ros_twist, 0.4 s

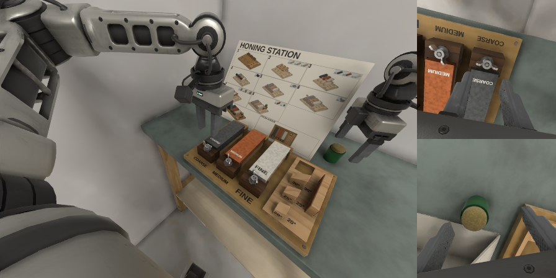R 572 -158 80, 0 0 -100, -96 -27 0, 89. L 393 198 132, 0 0 -100, 25 97 0, 36. Base. Head 29 43. Camera 112 40 390, 64 35 -68, 49 -87 0

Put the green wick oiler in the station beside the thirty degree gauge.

right_twist: {linear: {x: 0.001, y: -0.001, z: -0.084}, angular: {x: 0.00, y: 0.00, z: 0.00}}
right_gripper: {position: 0.089}
left_twist: {linear: {x: 0.000, y: 0.000, z: 0.000}, angular: {x: 0.00, y: 0.00, z: 0.00}}
left_gripper: {position: 0.036}
cmd_vel: {linear: {x: 0.000, y: 0.000}, angular: {z: 0.000}}
head: {pan: 0.00, tilt: 0.00}
